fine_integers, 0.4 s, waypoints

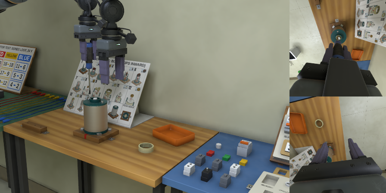R 385 -274 289, 1 0 -100, -93 -37 -1, 62. L 423 -13 318, 0 1 -100, 100 4 0, 30. Base. Camera -109 -1184 514, 54 80 -27, 83 -56 1
38460,-27376,28896,-25972,17545,-34,6214,42273,-1325,31756,-21720,-22642,-129,2990,0,0,0

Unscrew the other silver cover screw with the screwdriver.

38449,-27343,28867,-25972,17544,-39,6214,42061,-848,30796,-29581,-10614,-161,53,20,-20,3
